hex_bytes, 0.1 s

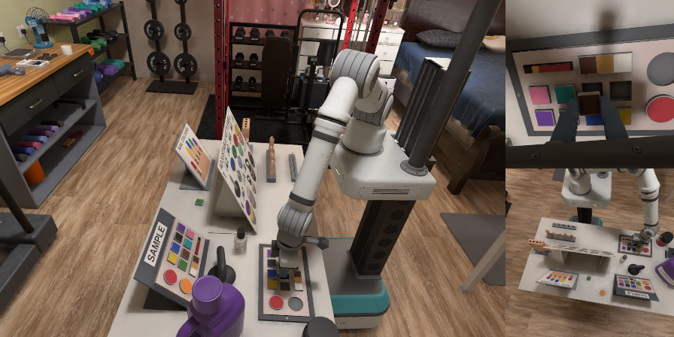R 131 765 560, 0 100 10, -3 10 -99, 26. Camera 1607, 3 59 81, 100 -5 0

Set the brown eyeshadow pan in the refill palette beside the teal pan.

801802807800800800D00
